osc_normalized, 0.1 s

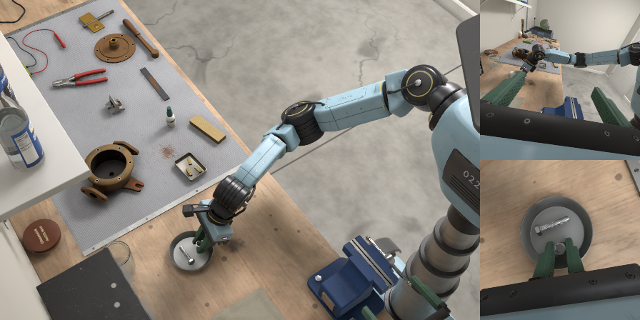R 612 -343 26, 44 -7 -89, -16 -99 0, 18. L 428 101 317, -5 -99 -12, -100 5 2, 110. Camera 927 305 1416, -32 -48 -82, -83 56 0

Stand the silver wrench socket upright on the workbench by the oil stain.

[0.000, 0.000, 0.024, 0.000, 0.000, 0.000, 1.00, 0.000, 0.000, 0.000, 0.000, 0.000, 0.000, -1.00]
